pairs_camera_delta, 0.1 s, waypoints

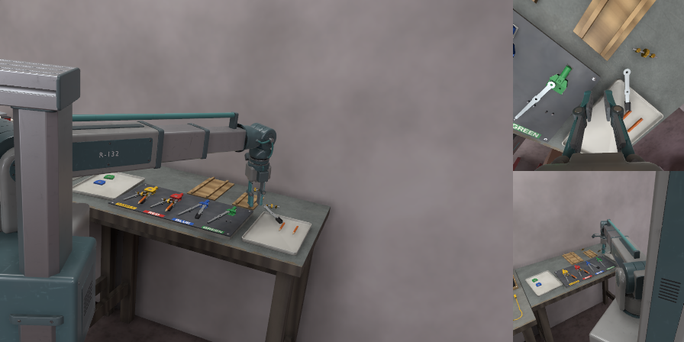R -4 98 1453, -9 90 43, 92 -9 38, 19. Base. Camera 607, 13 -94 -31

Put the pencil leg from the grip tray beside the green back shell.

position x=+57 y=+12 z=+14 rotation rx=+2.5 ry=-5.9 rz=-2.9 | base forward=+0 left=+0 turn_left=+0.0
